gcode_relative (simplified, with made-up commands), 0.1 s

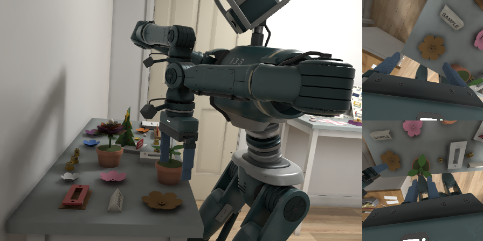R 299 57 210, 1 0 -100, -5 -100 0, 23. L 343 244 116, -1 0 -100, 15 -99 -1, 110. Base. Camera 564 918 367, -31 -93 -20, -95 30 9

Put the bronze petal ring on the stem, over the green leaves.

T1 G91 G1 X2.9 Y-15.4 Z13.4
T2 G91 G1 X0.8 Y-8.6 Z-14.2 A0.1 B0.0 C0.5 S110.0
